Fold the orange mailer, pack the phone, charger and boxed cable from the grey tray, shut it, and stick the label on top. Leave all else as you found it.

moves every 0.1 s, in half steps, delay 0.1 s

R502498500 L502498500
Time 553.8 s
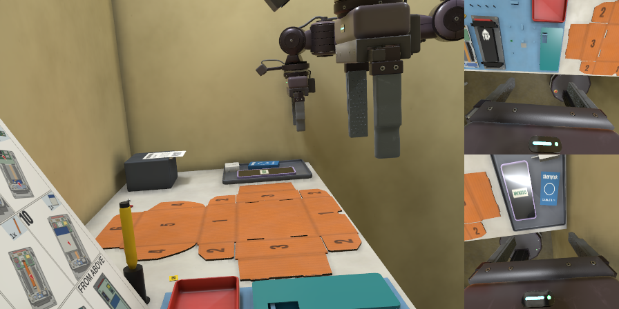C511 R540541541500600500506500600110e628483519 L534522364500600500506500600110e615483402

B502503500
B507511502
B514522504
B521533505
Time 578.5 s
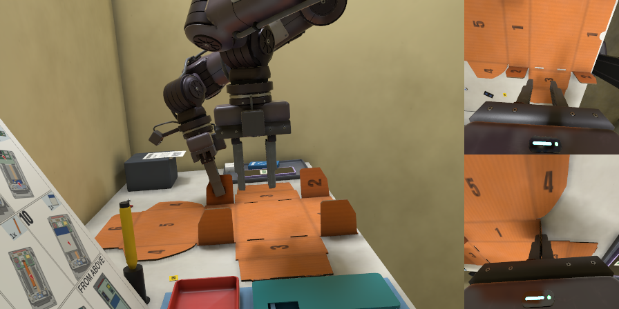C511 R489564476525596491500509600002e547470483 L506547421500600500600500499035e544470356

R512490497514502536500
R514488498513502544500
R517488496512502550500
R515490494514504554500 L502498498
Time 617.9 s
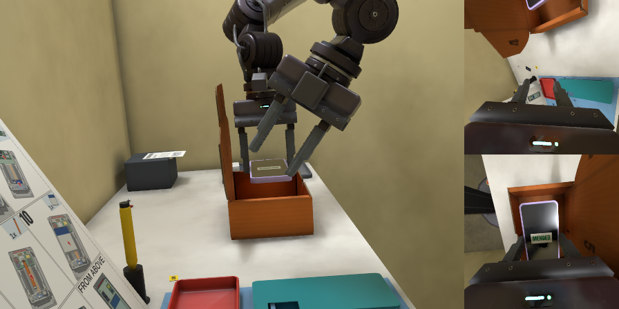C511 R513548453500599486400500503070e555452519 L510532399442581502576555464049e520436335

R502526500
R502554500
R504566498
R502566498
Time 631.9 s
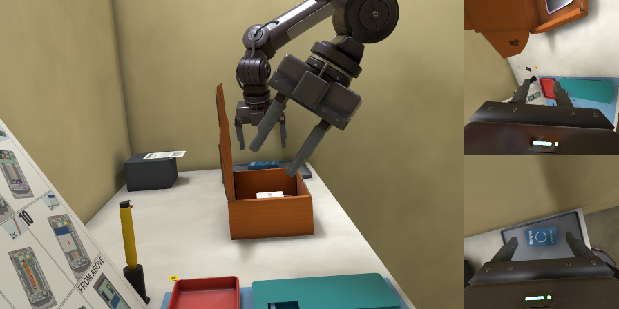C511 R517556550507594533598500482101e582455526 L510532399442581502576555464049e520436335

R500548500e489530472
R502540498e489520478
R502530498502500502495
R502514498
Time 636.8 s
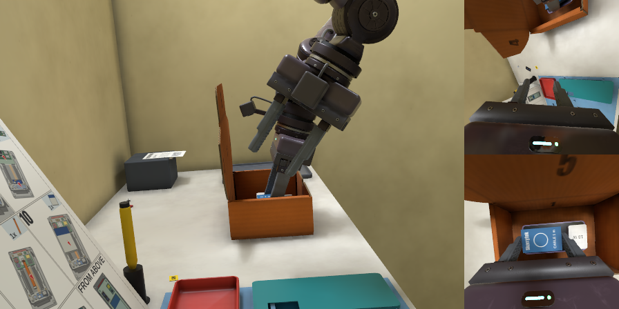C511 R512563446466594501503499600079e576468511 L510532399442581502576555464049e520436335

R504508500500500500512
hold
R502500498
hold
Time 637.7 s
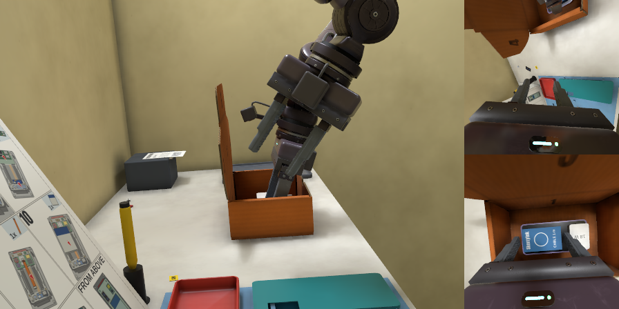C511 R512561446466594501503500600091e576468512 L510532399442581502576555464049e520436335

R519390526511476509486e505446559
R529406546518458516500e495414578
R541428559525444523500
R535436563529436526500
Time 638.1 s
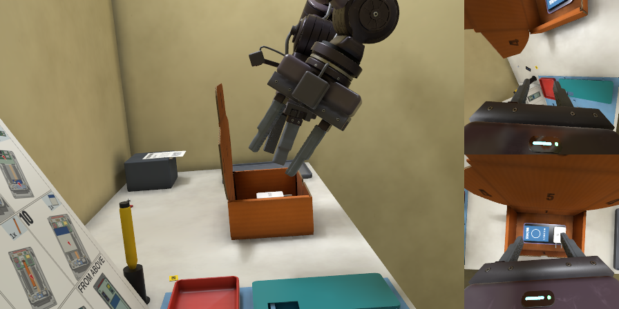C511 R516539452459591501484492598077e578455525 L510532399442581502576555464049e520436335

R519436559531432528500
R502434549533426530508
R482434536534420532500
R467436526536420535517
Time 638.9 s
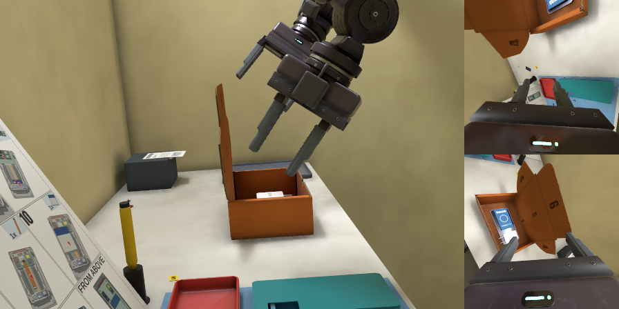C511 R512512469432569475426435520100e584416541 L510532399442581502576555464049e520436335

R492486503509482507500
hold
hold
R483516488
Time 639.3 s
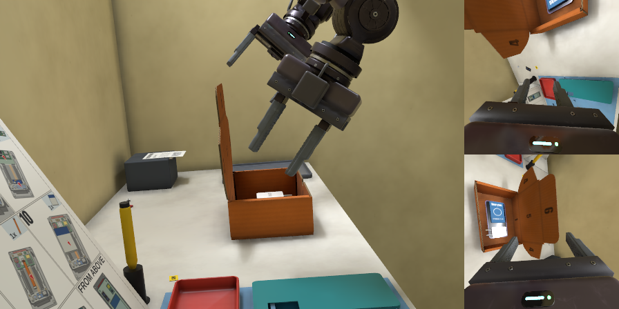C511 R508508470433567468429429501100e586412542 L510532399442581502576555464049e520436335

R466532480498500500487
R462536477
R466532480500500500460
R484518486500500504460
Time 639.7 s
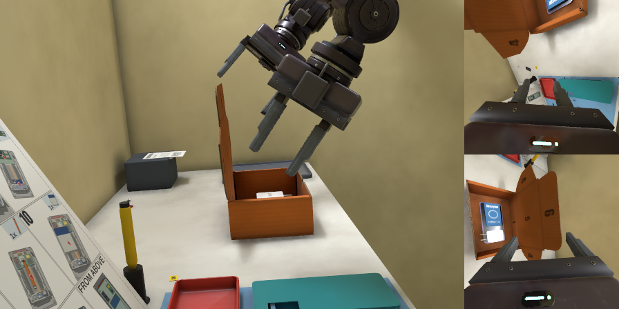C511 R502514467433566467429429502100e582420541 L510532399442581502576555464049e520436335

R503504494499500508460
R516502498501500510460
R520506498503500512460
R520510498502500518460
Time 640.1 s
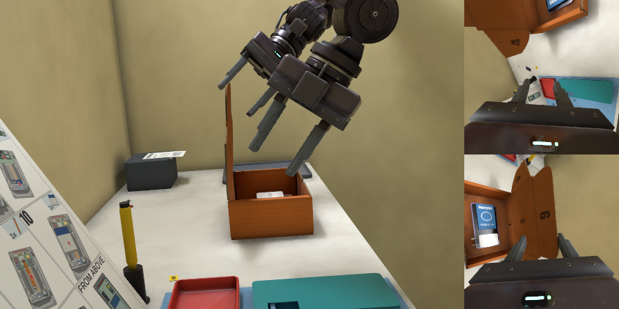C511 R500516466429562467433425502056e580424540 L510532399442581502576555464049e520436335

R520512498501500524460
R520516498502502532471
R514514500503502543500
R514510498502500553500
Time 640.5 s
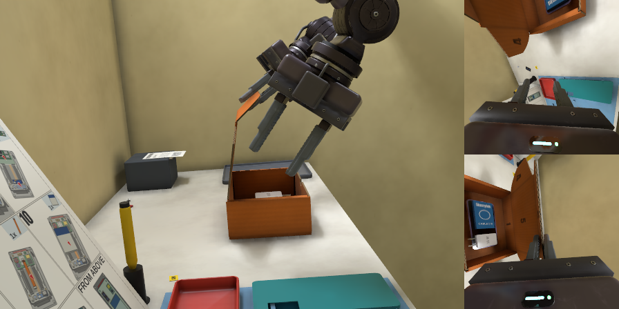C511 R504518466419549468448415502003e581432538 L510532399442581502576555464049e520436335

R516512498501500559500
R514512498502502563500
R510512497502502565500e529614415
R504512497501500561500e540606402
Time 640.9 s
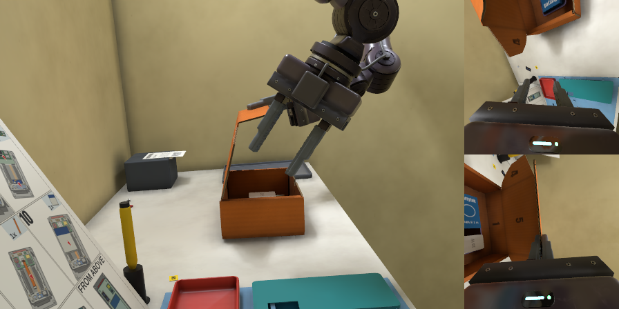C511 R507521466406511468488401501002e583453527 L510532399442581502576555464049e520436335

R504512498502502549523e537590398
R504508498501502528500e521552430
R504504498
hold
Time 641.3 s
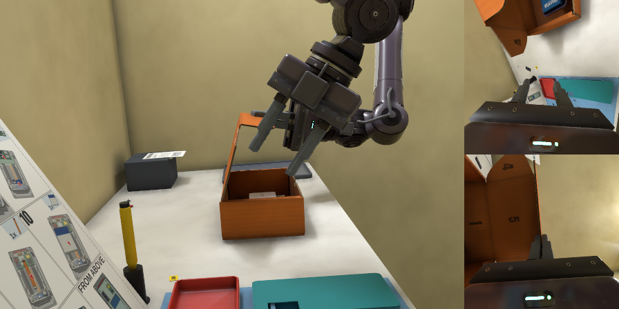C511 R508523465408478468524403500002e590471509 L510532399442581502576555464049e520436335

hold
hold
R502500500500500496524
R498494502500500480500
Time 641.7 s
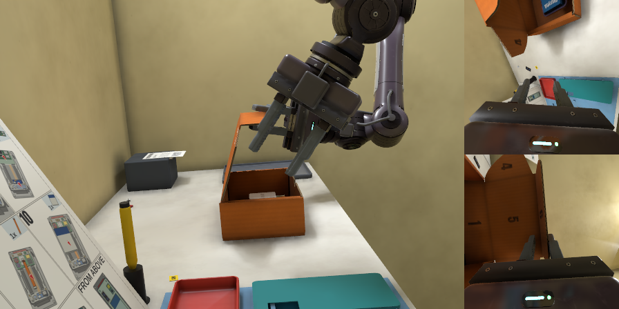C511 R508523465408477469524403500026e590471508 L510532399442581502576555464049e520436335

R496488500499500462500
R498486500498500453500
R498484502498500449505
R491482511498500437500
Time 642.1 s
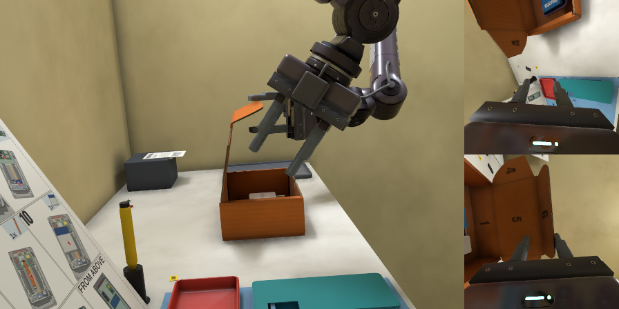C511 R507522466405500469499400501050e589459523 L510532399442581502576555464049e520436335

R486478518496498421500
R486478545504500434500 L486498502
R486484579517500460497 L458494511
R474496596528500471500 L435492518
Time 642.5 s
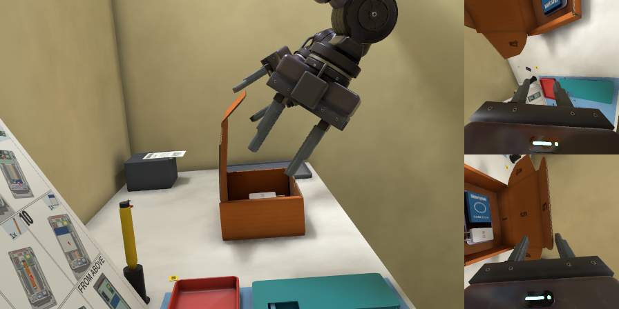C511 R504518472417547470451413500055e585431538 L509532399442581502576555464049e519436335

R460506598540502469495 L423492523
R452520581547502463500 L422490527500502502500e485472524
R451534558549502462500 L430490528e486476531
R460544529538502472500 L452494532
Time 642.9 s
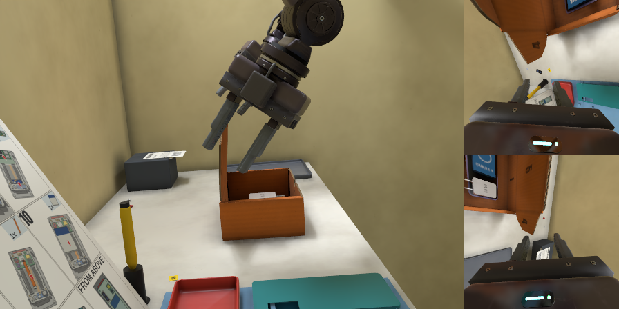C511 R495520492431572487431431478050e583418541 L493530404441581502575555464049e517430339

R478550501518502488500 L479496538
R493538489504500497500 L501498528
R503516492 L507496511
L506496501
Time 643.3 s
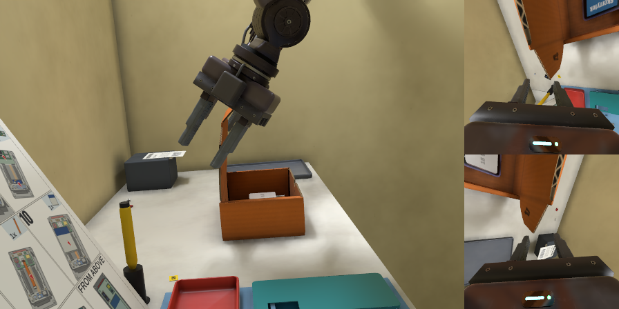C511 R488529496441581501423444468050e578429538 L485530412441581502575555464049e516431345

hold
hold
hold
R500498498 L500500498
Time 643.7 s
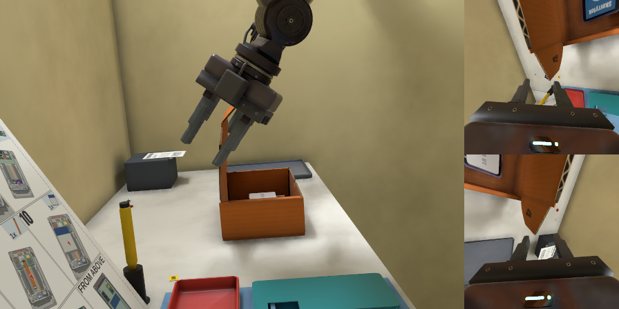C511 R488530495441581501423444468050e578430538 L486529412441581502575556464049e516431346

L500500496
hold
R502498498 L502498496
hold
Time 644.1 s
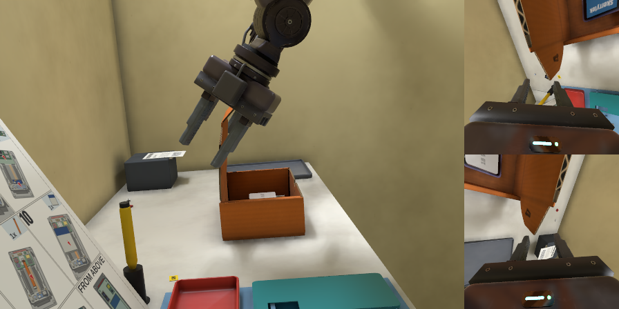C511 R488530495441581501423444468050e578430538 L486530412441581502575555464049e516431345

hold
R492496483 L497498512
R484496470502500498500 L491496523500498500500
R491496475 L496498520
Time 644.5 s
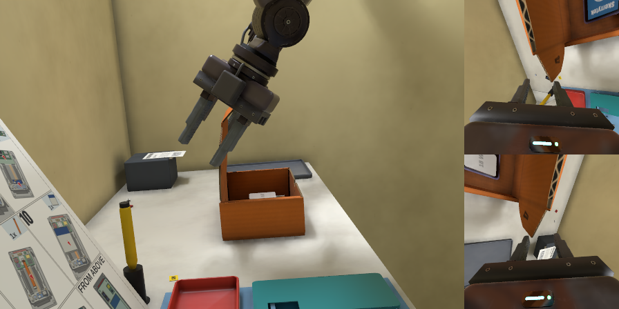C511 R487530493441581501423444468050e577431538 L485530414441581502575556464049e516431346

R502496484 L505498513
R510498487 L511498507
R516498484498498500510 L517498508502500500511
R518498482 L519498510
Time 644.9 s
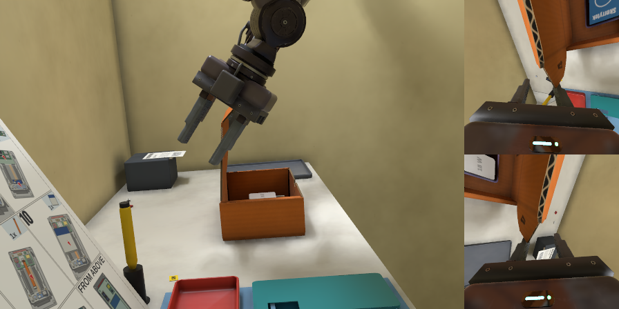C511 R487530491442581503423446467051e576433537 L485530416441581500575555464049e516433349

R517496480498500502521 L518496514502500500523
R515494478 L520494519
R517496474496500500529 L522496519504500498522
R520500472 L520500517
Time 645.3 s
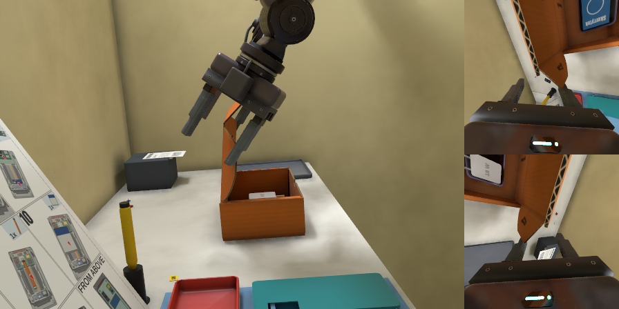C511 R490529489441581503423445467069e577432537 L489529418441581501575555463078e516434350

R521500472 L520500519e501506522
R524502469 L523502523
R522504468 L525502525
R520504466 L523504529
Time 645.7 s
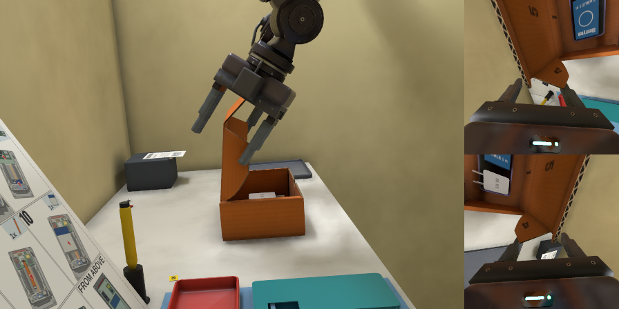C511 R494529484442581502423446467080e577433537 L493530422442581501575555464080e517436354

R517504464 L518502532
R513504461 L514502532
R510500467500500502463e489514493 L511500528500500500463
R514494484 L515494510
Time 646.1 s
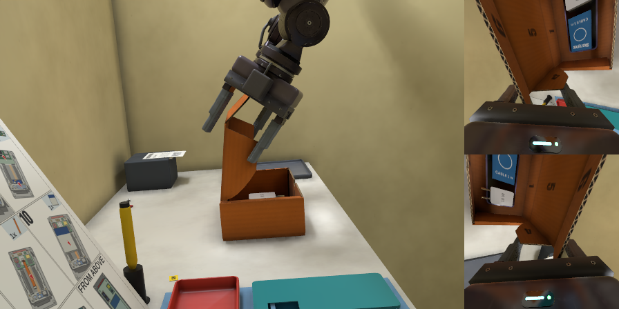C511 R497530477442581502423445467080e577436536 L496530429442581501575555464080e519440360

R518488500 L519488494
R516490504 L515490490
L507494495
hold
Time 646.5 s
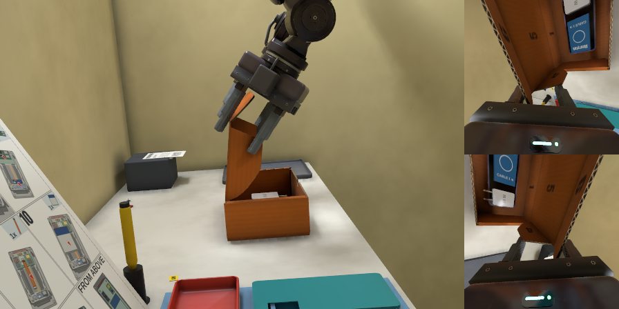C511 R500529477441581502423445467062e577435536 L499529429442581501575555464049e519441360

hold
hold
hold
R515504496500496500500 L516502498502496502500
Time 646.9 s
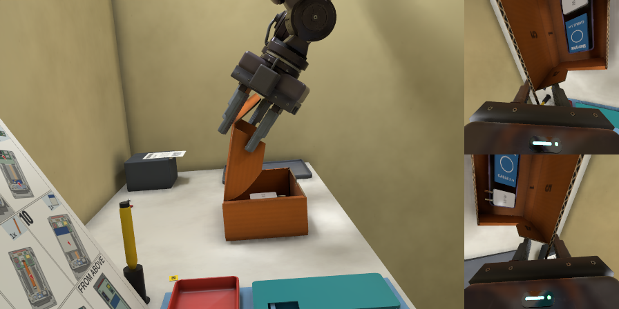C511 R500528477441581502423445468044e577434537 L499529429442581501575555464043e519441360

R525510495500494500500 L533506496502494502500
R533514494 L541512497500496500500
R539520495 L540518499
R539526497 L538524499502500502500
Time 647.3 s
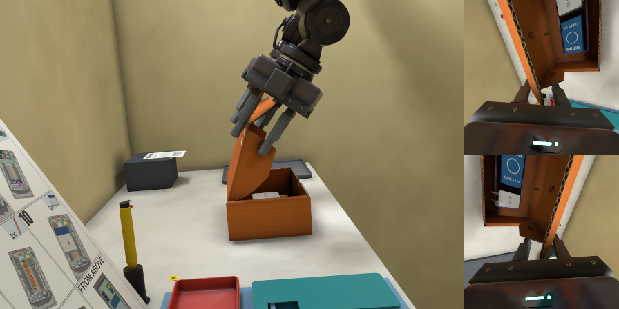C511 R504531477441581500424445466043e579434537 L505531428441581499576555466043e522445361

R537530496500500504500 L536528498501500506500e512516518
R529530493500500518500e520538486 L531528498500500518500
R525528495500500532500e527556477 L524528499500500532500
R522526501502500536500 L520526498502500536500
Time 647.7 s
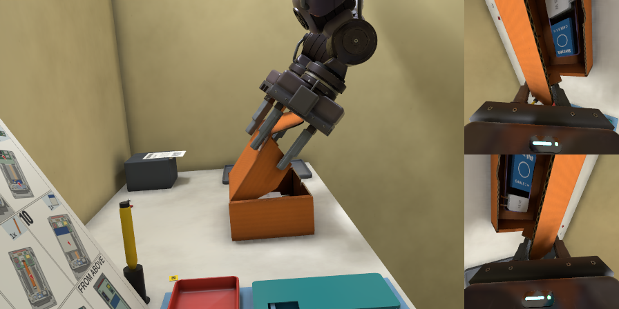C511 R511537476434575500430438466043e582438535 L511537428433575499570562466043e525450365

R518522500502500534506 L518522498502500532503
R512520501501500528500 L512518497501500528500
R511514505500500520500 L509516495499500524500
R513488512496506500500 L507508495500500514500
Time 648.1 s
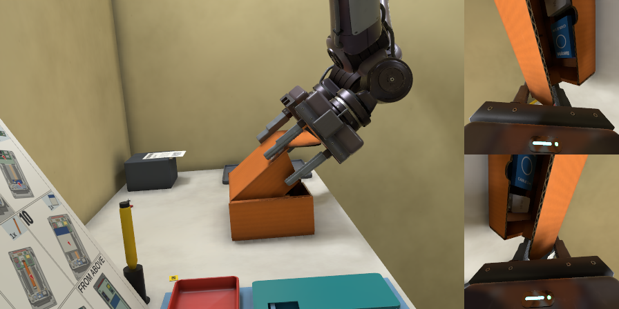C511 R514542477418558500446423466048e586450530 L515542428417556499553578466044e532457372

R516462518491512479500
R520452521486516466500
R522456517485518460500
R523458511485518458500
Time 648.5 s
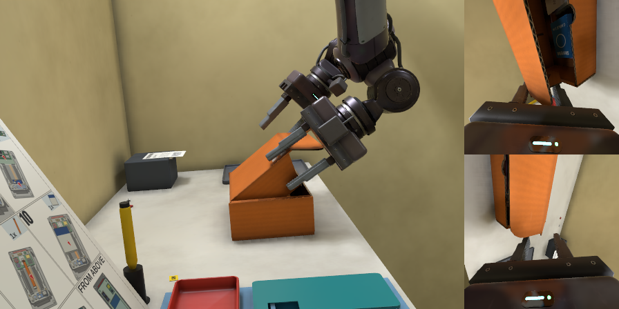C511 R518535481430571502430432478049e586440535 L515543428415553499550580466047e534459374

R521466496486516462497
R518474484488514466497
R517476480488514468497
R513486459491512475497
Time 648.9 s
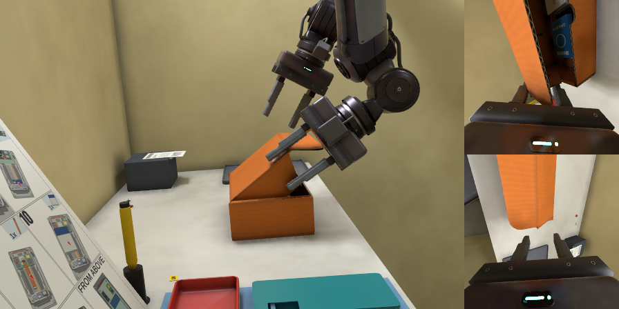C511 R522528480452588501412452493046e584424540 L515543428415553499550580466047e534459374

R507502424494508481500
R503510412497504490500 L498492480502500496500
R501514426 L490478448505500491500
R500518450 L470476446513500477500
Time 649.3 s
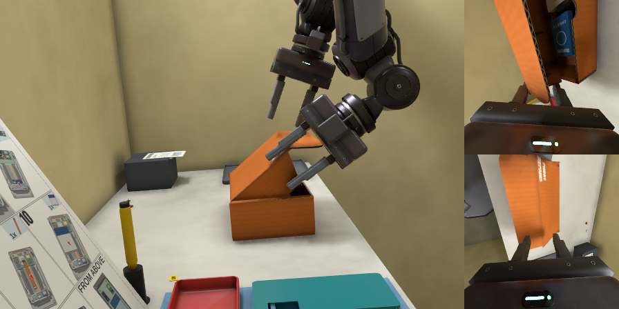C511 R523528466462593500407462499046e579435536 L515542425417555500552579467046e533458372

R501524476 L449486470523496459500e414380463
R500526496 L436494492529496445503e418352464
R502518502 L433496502532496439500e444376431
R502510502 L432498512534496436500e478438397
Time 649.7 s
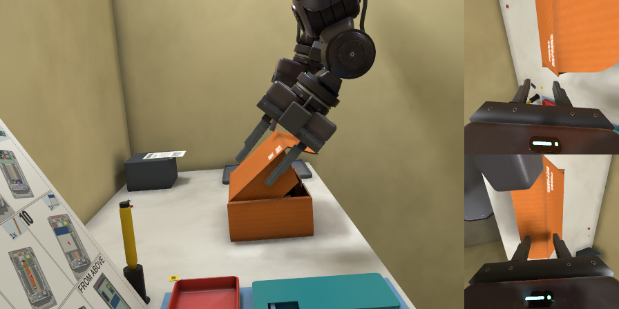C511 R522533461463593500407463499046e577442533 L503539419439578510576562481046e517436361

R502502498500500500500 L431502524538498436500e502488403
R502500496 L433510536537498442500e507512457
L443526555530498451500
L455536571525498457500
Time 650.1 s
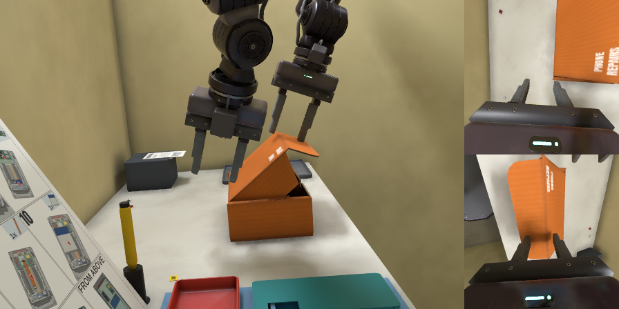C511 R522534461463593500407463499046e577443533 L488541425478592532597525496049e516430344

L467536569520498466500
L477534558515498476500
L484534550513500479500
L497536544508500487500
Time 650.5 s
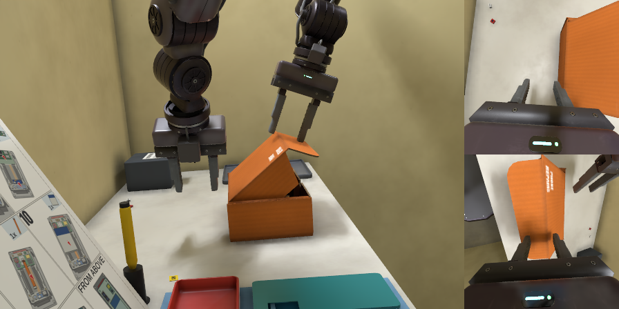C511 R522534461463593500407463500046e577443533 L481550440500590544600501499049e519440359

L508540535503498494500
L510528519
hold
hold
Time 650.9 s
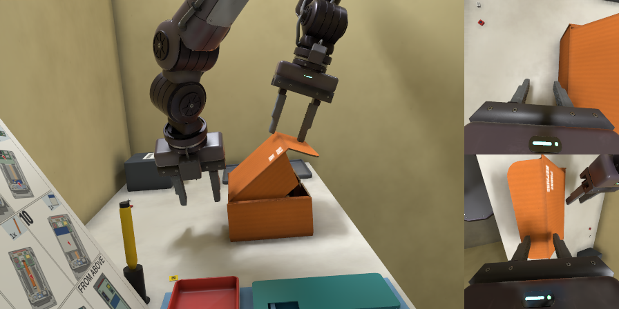C511 R522534461463593500407463500046e577443533 L481557447504588547600496499049e527448377

hold
hold
hold
hold
L506494497
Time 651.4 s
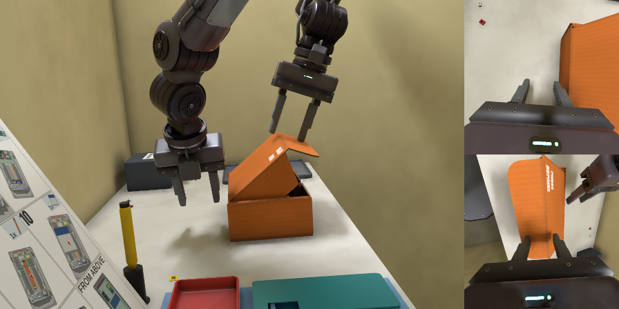C511 R522534461463593500407463499046e577443533 L481557446504588547600496499049e527448377

hold
hold
hold
R502508498 L513500492502500502500
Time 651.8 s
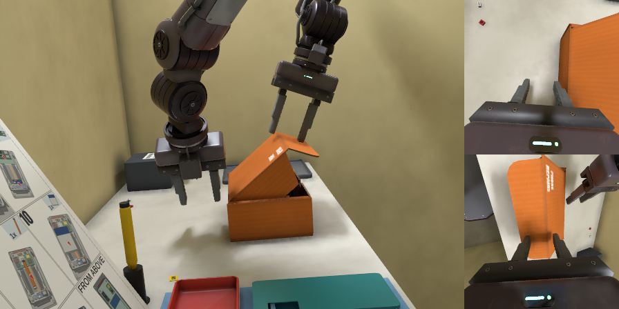C511 R522534461463593500407463499046e577443533 L481557446504588547600496499049e527448376

R504518498 L524500489
R498522498 L519498492
R488520499 L510498497
R484518500 L506498499
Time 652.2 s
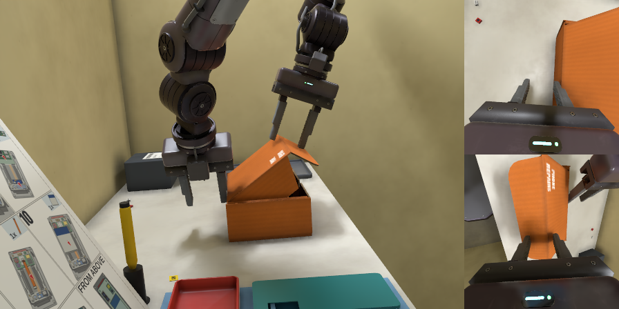C511 R522537461463593500407463499046e577444532 L484557445502588547600498499049e525448370

R482518500
R482516500 L508498499
R484514500
R488516501
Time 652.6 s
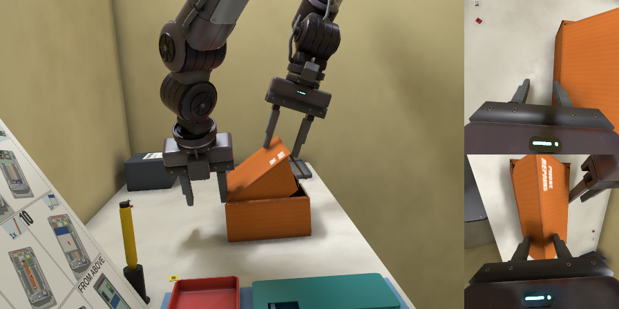C511 R519541461463593500407463499047e576447530 L484557445502588547600498499048e525447369

R490518499
R494520499
R498518500e491506495
R502516500
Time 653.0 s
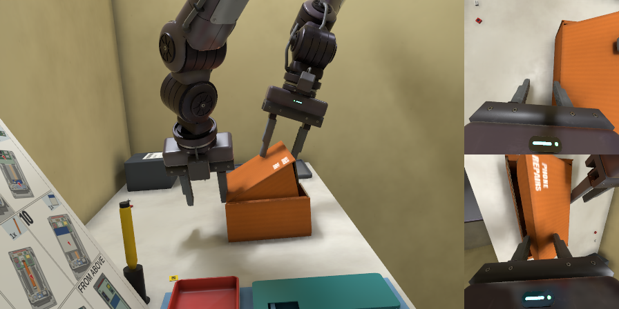C511 R517545461463593500407463499047e575449529 L484557445502588547600498499048e524447369

R502514500500502502509
R506514501
R508514499500500496521
R516510498500500482500
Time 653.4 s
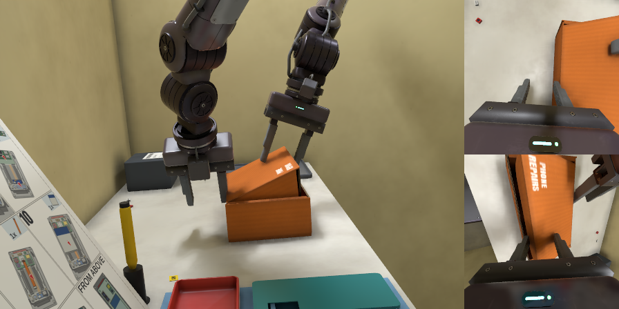C511 R518548461463593500407463500058e575449529 L485557445502588547600498499048e524447369

R525504497500500470505 L506498499
R524504499500500468500
R518508500501500474500
R512514499502500484500
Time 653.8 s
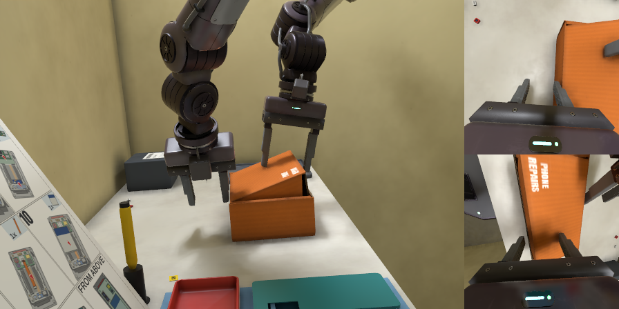C511 R521549461481598500402481500070e573453525 L485557445503588547600497499049e524448369

R510520501
R508524501
R508524501 L504498498
R506520501
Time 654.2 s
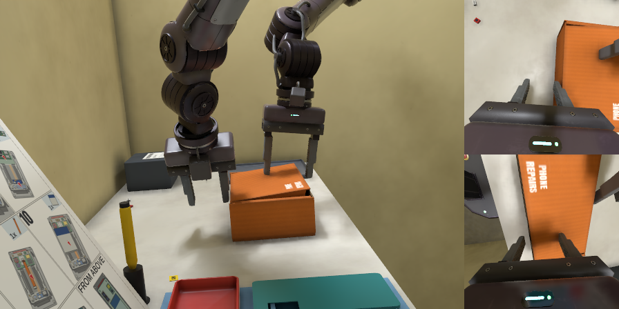C511 R522553461485599500401485500070e571456523 L485557445503588547600497499049e524448369

R504514500500500498500
hold
hold
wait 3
L500498498
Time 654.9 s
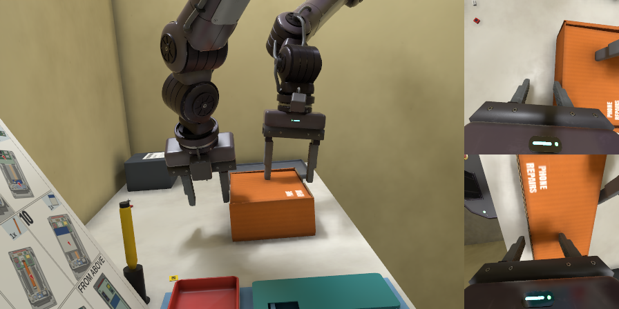C511 R522555461485599500401485500070e572456522 L485557445503588547600497499049e524448369

hold
hold
hold
R504472500 L497466490
R503444506502500502487 L494438481500500500470
